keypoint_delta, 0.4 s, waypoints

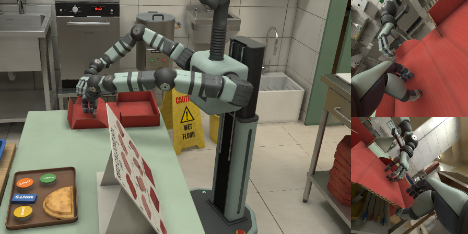R -391 776 1770, -13 82 -56, -17 -57 -80, 44, tips 12 9 104, 18 66 105, 3 66 105, -10 66 102. L -333 799 1641, 0 100 -1, 51 -1 -86, 37, tips 12 -13 104, 18 -60 105, 3 -67 105, -11 -66 102. Base. Camera 1674, 2 44 90, 100 -5 0

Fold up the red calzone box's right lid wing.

R496481450510508541512545554t501509500i500500500m500500500r500501500 L500516501507500496503501504t499494499i500492501m500495502r500500500 B500500500
